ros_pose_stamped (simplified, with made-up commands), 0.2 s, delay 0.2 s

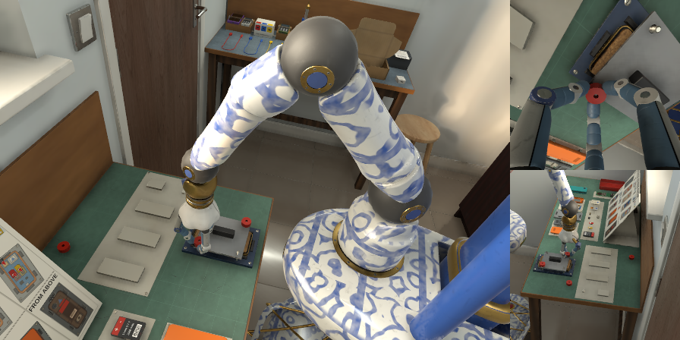R 436 83 46, 0 0 -100, -95 -31 0, 20, tips 0 -16 146, 15 11 146, -17 8 146. Base. Camera 213 526 737, 18 -72 -66, -93 -35 13
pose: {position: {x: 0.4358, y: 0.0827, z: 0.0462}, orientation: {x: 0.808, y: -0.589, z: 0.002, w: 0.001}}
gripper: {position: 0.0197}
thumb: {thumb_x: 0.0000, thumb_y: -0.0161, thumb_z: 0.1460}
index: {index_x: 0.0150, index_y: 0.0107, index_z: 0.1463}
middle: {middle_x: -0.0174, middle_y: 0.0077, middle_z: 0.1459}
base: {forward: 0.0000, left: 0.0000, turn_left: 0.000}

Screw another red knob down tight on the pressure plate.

pose: {position: {x: 0.4331, y: 0.0828, z: 0.0459}, orientation: {x: 0.742, y: -0.671, z: 0.000, w: 0.002}}
gripper: {position: 0.0040}
thumb: {thumb_x: 0.0000, thumb_y: -0.0033, thumb_z: 0.1397}
index: {index_x: -0.0036, index_y: 0.0036, index_z: 0.1365}
middle: {middle_x: 0.0028, middle_y: -0.0034, middle_z: 0.1339}
base: {forward: -0.0001, left: -0.0001, turn_left: 0.000}
